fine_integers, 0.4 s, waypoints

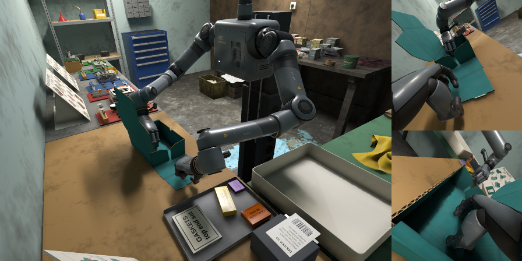R 559 -31 20, 20 5 -98, -12 99 3, 51, tips 16 13 123, 27 80 124, 6 81 125, -16 81 121. L 519 275 22, -2 -22 -97, -30 93 -21, 10, tips 17 -28 108, 26 -64 109, 6 -44 75, -13 -41 67. Base. Camera 797 857 597, -42 -76 -50, -86 50 -5
55861,-3089,2021,-1771,29296,589,5126,1621,1281,12317,2658,8008,12444,560,8105,12458,-1561,8065,12085,51950,27492,2150,4588,-30350,3398,978,1726,-2788,10758,2554,-6434,10884,560,-4397,7487,-1314,-4055,6651,0,0,0

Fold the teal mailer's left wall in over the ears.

55769,-3186,244,-1740,29354,67,5828,1632,1267,12317,2753,9572,12391,560,8038,12457,-1515,8056,12088,52376,28620,814,4516,-30341,2822,975,1730,-2770,10760,2546,-6444,10884,560,-4399,7498,-1324,-4054,6661,2,1,-2
